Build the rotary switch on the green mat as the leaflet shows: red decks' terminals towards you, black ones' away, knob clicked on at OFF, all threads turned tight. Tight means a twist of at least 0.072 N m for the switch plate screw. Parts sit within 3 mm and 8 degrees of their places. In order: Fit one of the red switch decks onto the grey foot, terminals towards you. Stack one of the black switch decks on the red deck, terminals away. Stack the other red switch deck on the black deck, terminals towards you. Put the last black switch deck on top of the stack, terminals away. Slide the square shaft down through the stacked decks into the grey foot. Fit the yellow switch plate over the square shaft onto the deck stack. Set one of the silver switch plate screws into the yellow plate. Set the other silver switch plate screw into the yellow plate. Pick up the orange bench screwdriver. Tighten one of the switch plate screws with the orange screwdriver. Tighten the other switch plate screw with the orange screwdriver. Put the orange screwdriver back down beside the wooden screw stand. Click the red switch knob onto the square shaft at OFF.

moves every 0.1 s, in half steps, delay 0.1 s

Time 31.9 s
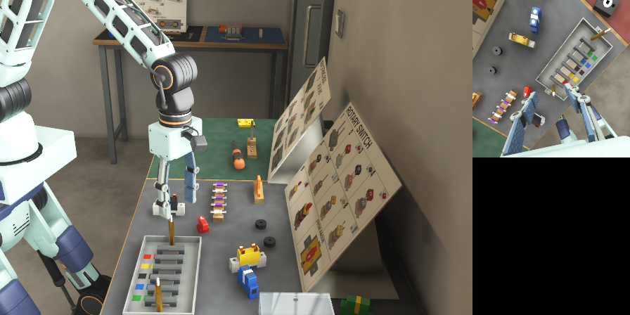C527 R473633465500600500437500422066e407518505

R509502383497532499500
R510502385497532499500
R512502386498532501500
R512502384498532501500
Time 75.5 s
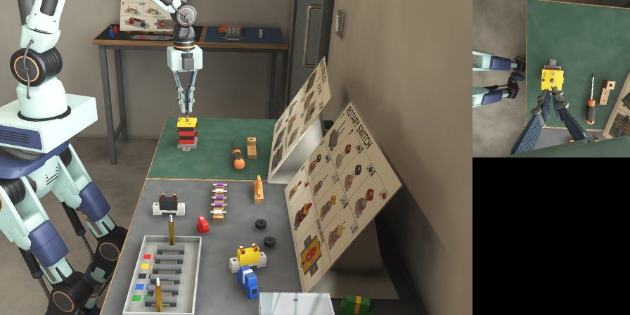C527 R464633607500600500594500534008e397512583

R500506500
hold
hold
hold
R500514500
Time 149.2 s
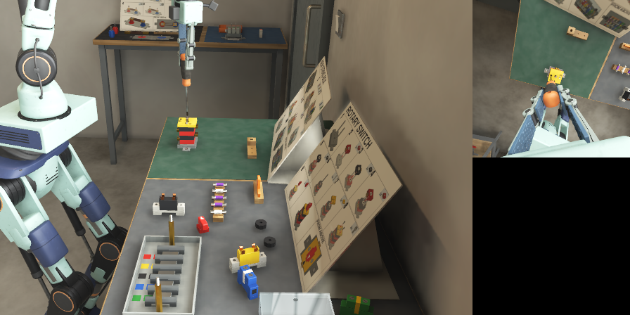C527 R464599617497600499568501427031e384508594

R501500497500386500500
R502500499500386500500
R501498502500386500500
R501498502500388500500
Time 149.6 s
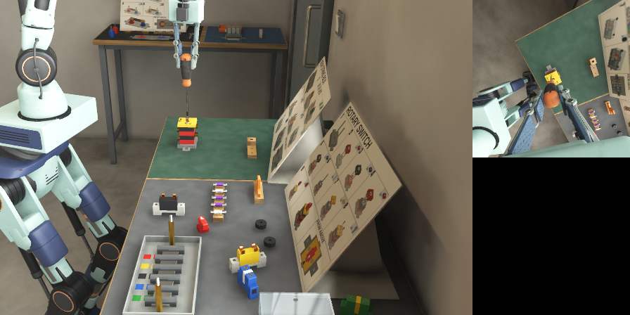C527 R464599616499600497600501493031e384508593

R500500500500386500500
R502500499501386502500
R501500502501394502500
R500508500500434500500
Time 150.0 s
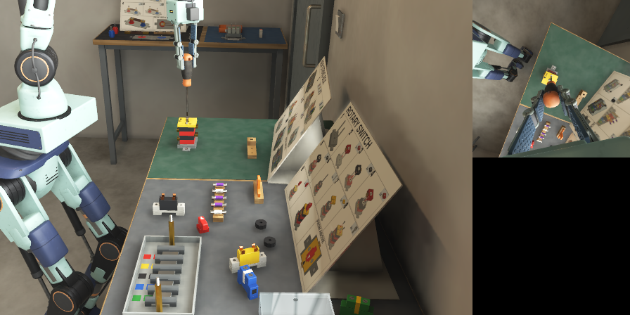C527 R465599617502600497563501577031e383508591

R500516500500484500500
R500512500500546500500
R500510500500594500500
R500510500500614500500
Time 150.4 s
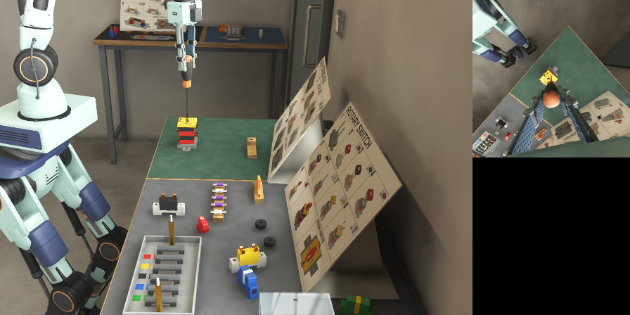C527 R464600617502600497567501574031e383508592

R498510501502618499500
R498510501502620499500
R498510501500620500500
R501510502500618500500
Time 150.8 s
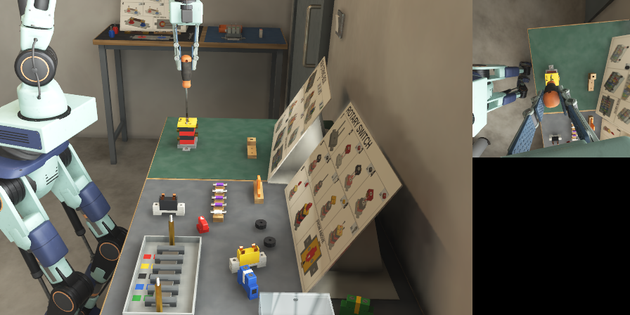C527 R464600616499600497600501496031e384508593

R501510502500618500500
R501510502500620500500
R499510503499620498500
R498510501499620498500e494500508
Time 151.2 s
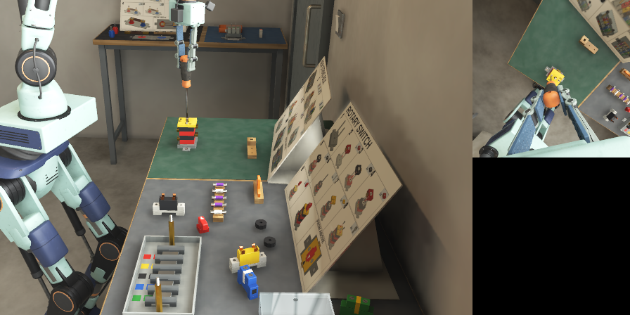C527 R464600617497600499569501428031e385508593

R500510500500620500500e495500510
R503510501500620500500
R501510502498618501500
R501510502498618501500
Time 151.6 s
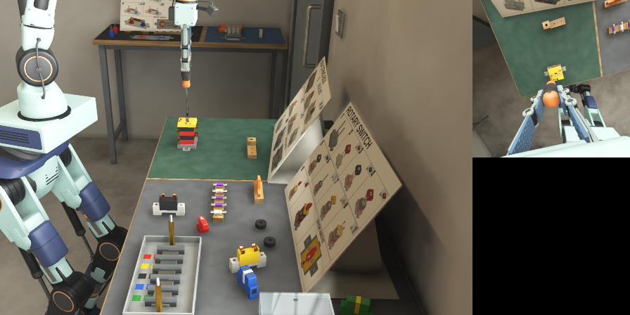C527 R464600617498600502478502403031e383508594

R500510500498620501500
R500510500500622500500
R500510500500620500500
R502510499499620503500
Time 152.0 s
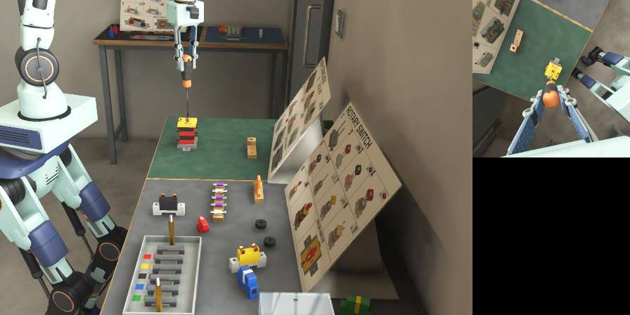C527 R464600617501600504410503456031e381508594

R502510499499618503500
R500510500499618503500
R498510501500612500500
R498510501501572502500
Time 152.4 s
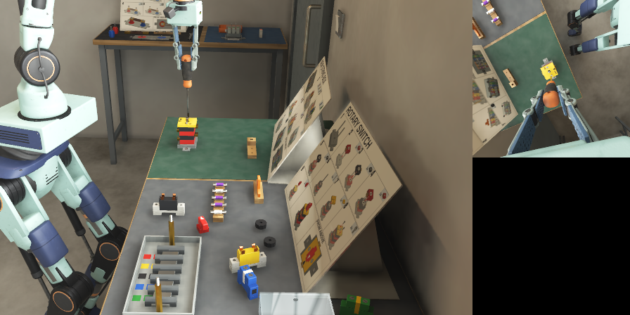C527 R465600617503600503408502539031e380507595

R500510500501528502500
hold
hold
R500496500
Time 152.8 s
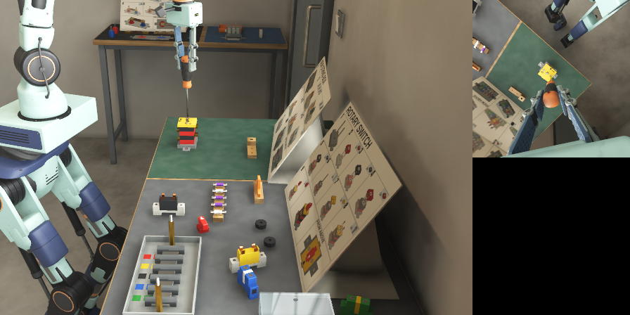C527 R464601617503600502419501558031e380508595

R500488500500494500500
R500488500500454500500
R498494501500410500500
R498500501500390500500
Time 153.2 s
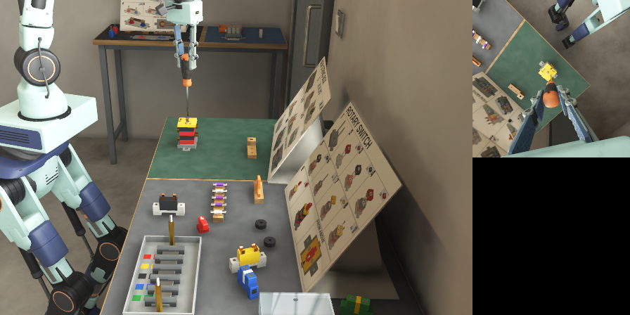C527 R464599617503600503407502537031e380507594

R498500501500386500500
R500500500500386500500
R500500500500386500500
R499500498500388500500
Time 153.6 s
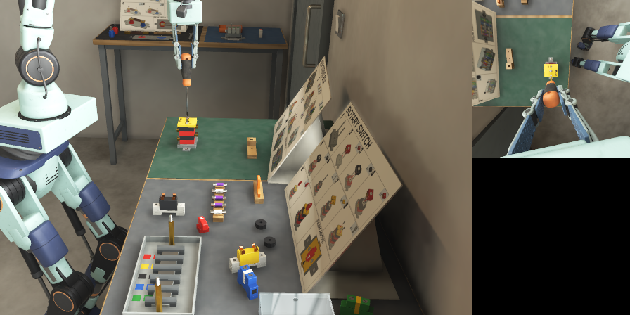C527 R464599617501600504407502464031e381508594

R497498499500386500500
R499498498501386502500
R501500497500386500500
R500500500500388500500
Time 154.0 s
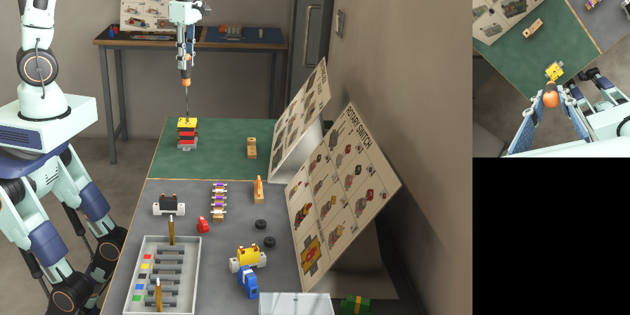C527 R464599617497600502477502403031e384508594

R499500498500388500500
R501500497500388500500
R502500499500386500500e499500504
R500500500500384500500
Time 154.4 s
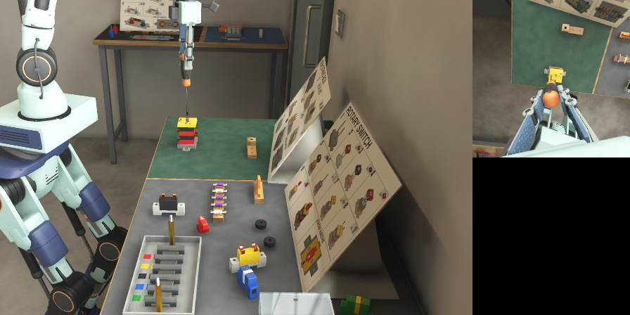C527 R464599617497600500548501412031e384508593

R500500500500386500500
R502500499500388500500
R502500499500386500500
R500500500500388500500
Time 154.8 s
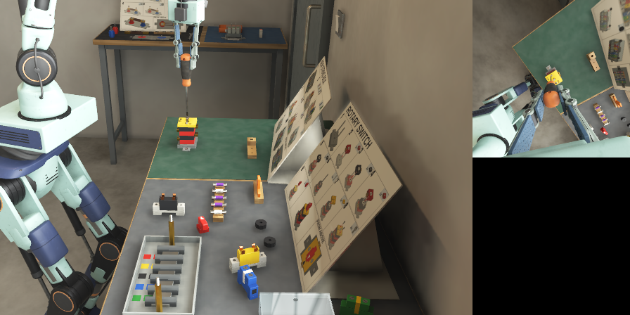C527 R464599617499600497600501490031e384508593

R500498500500386500500
R503498501500386500500
R501502502500394500500
R500510500500434500500
